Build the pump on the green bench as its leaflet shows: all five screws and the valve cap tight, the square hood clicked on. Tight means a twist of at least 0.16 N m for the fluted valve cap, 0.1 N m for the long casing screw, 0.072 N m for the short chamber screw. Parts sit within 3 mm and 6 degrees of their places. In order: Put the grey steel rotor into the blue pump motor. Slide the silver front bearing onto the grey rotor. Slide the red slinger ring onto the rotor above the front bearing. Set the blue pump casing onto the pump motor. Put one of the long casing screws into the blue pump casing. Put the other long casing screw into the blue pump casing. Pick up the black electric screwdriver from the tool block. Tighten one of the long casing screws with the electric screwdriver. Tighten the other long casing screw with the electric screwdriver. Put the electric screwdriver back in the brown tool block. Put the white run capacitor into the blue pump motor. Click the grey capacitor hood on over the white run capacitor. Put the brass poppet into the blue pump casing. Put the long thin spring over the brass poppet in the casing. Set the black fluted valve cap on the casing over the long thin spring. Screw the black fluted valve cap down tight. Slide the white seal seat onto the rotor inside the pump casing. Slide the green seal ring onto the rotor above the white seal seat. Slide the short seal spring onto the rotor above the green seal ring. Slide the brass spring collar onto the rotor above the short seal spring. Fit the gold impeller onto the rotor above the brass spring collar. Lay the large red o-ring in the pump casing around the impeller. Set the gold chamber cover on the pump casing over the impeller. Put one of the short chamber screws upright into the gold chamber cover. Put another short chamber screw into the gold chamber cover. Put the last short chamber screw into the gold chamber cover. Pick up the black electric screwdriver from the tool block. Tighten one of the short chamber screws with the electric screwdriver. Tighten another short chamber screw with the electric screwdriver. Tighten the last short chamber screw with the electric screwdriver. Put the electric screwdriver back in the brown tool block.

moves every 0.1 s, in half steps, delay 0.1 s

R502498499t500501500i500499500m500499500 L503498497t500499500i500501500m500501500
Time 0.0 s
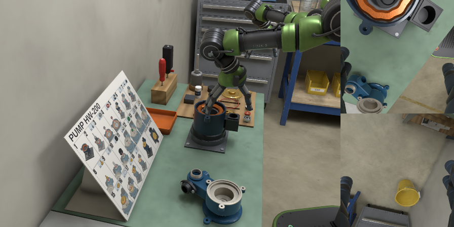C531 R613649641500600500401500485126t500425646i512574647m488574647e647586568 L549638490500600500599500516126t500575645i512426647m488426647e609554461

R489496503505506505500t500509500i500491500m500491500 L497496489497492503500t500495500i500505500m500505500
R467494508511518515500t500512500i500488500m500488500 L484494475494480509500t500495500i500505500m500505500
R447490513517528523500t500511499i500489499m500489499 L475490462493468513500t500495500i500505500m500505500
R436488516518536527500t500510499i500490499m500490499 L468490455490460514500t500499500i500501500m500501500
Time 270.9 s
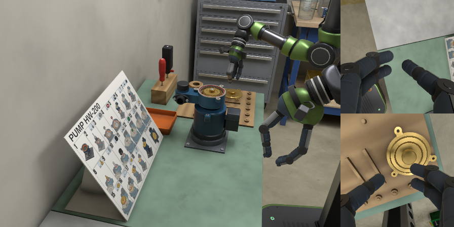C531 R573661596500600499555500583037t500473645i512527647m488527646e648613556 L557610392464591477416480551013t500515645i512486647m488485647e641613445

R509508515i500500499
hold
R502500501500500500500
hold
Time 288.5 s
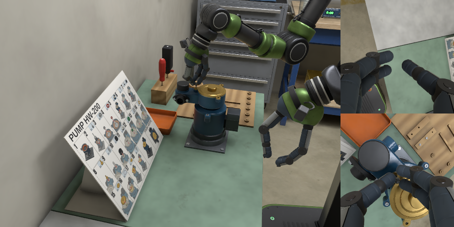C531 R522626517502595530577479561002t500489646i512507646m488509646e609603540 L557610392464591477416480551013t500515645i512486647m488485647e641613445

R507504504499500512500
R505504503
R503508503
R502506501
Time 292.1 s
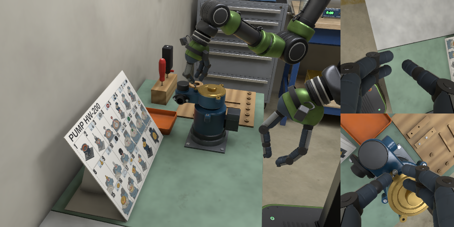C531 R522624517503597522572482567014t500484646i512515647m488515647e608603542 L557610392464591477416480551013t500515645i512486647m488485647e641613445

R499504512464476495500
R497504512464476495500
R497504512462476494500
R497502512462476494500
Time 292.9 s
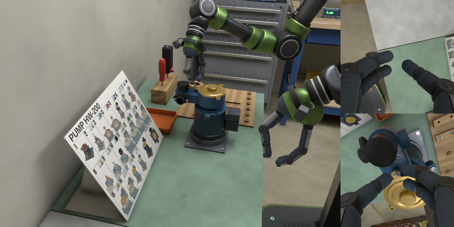C531 R521625520509598484551509585014t500484646i512515647m488515647e606603552 L557610392464591477416480551013t500515645i512486647m488485647e641613445

R497504512466478495500
R498502508474482497500
R498502506482488499500
R501500502490494499500
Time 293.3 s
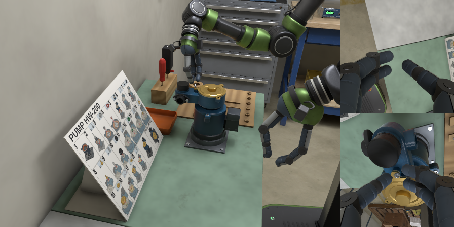C531 R520626521514594468541524588014t500484646i512515647m488515647e603601555 L557610392464591477416480551013t500515645i512486647m488485647e641613445

hold
hold
hold
hold
hold
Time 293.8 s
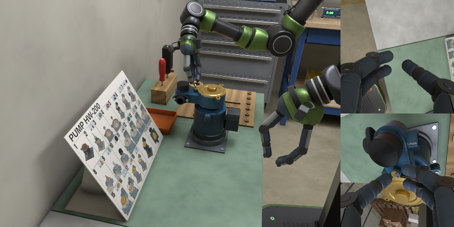C531 R520626521515593465540527588014t500484646i512515647m488515647e603601556 L557610392464591477416480551013t500515645i512486647m488485647e641613445

hold
hold
R502500501
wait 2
R502502499
R503508497
R503512495
R505516495
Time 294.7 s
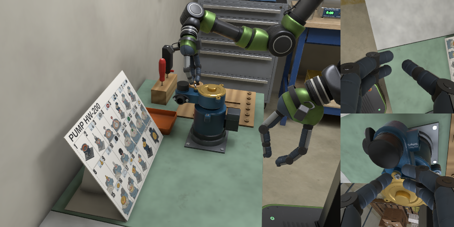C531 R520628520515593465540527588014t500484646i512515647m488515647e603601555 L557610392464591477416480551013t500515645i512486647m488485647e641613445

R505516495
R505514495
hold
hold
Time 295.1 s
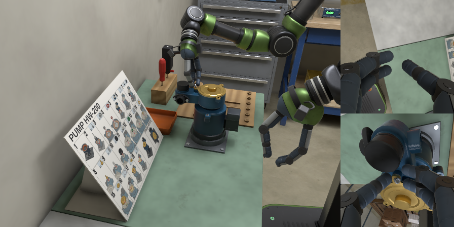C531 R521630520515593465540527588014t500484646i512515647m488515647e604602555 L557610392464591477416480551013t500515645i512486647m488485647e641613445

hold
Rt500505500i500496500m500496500
Rt500506500i500495500m500495500
Rt500506500i500495500m500495500
Rt500506500i500495500m500495500
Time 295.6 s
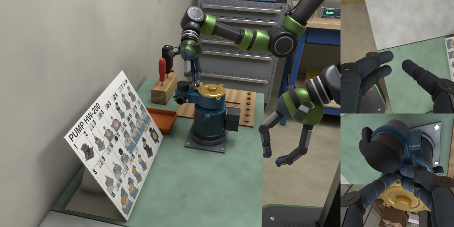C531 R521630520515593465540527588004t500489646i512510647m488511647e604602555 L557610392464591477416480551013t500515645i512486647m488485647e641613445

Rt500504500i500495500m500498500
Rt500500499i500495500m500500499
Rt500503499i500500499m500497499
hold
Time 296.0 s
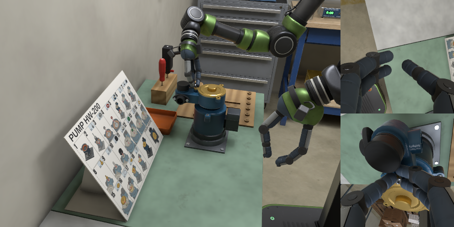C531 R521630520515593465540527588001t500491646i512506646m488511647e604602555 L557610392464591477416480551013t500515645i512486647m488485647e641613445

Rt500503499
Rm500497499
hold
hold
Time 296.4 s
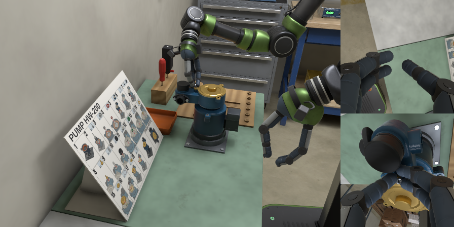C531 R521630520515593465540527588001t500491646i512508646m488511647e604602555 L557610392464591477416480551013t500515645i512486647m488485647e641613445

R499498502
R499496502
R501492502504500501500
R502490501511500505500
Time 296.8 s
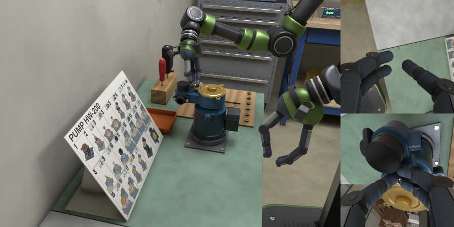C531 R521630520515593466540526588001t500491646i512508646m488511647e604602555 L557610392464591477416480551013t500515645i512486647m488485647e641613445

R503490497522500510500
R506492493532500512500
R507492489540500514500
R507492489544500515500
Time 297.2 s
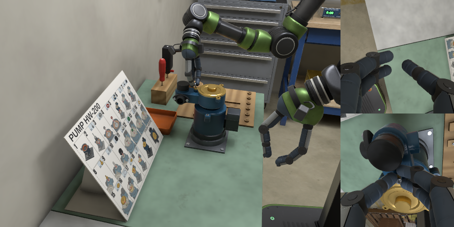C531 R521629519508598484538512592001t500491646i512508646m488511647e605602552 L557610392464591477416480551013t500515645i512486647m488485647e641613445

R507492489545500518500
R507494489547500518500
R507494489547500518500
R507494489547500518500
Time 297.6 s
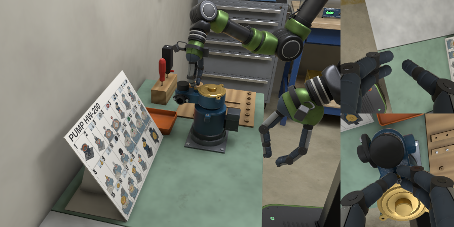C531 R521628518497599511538491592001t500491646i512508646m488511647e607603546 L557610392465591477416480551013t500515645i512486647m488485647e641613445

R507494489545500518500
R507494489545500518500
R507496489545500518500
R507496489543500517500
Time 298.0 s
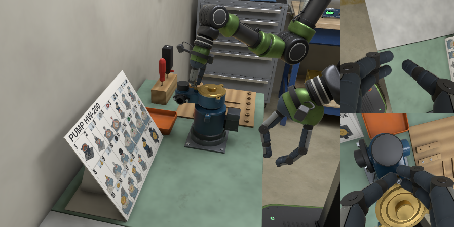C531 R522627517489593534540473588001t500491646i512508646m488511647e610604541 L557610392465591477416480551013t500515645i512486647m488485647e641613445

R508496492538500514500
R508496494530500512500
hold
hold
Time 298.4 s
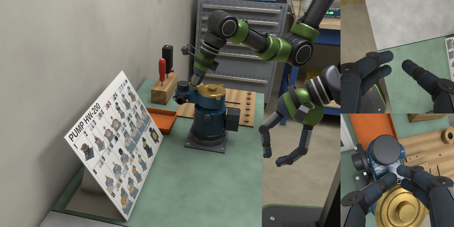C531 R522626515482584551542460581001t500491646i512508646m488511647e612604537 L557610392464591477416480551013t500515645i512486647m488485647e641613445

R501498502502500501500
hold
hold
hold
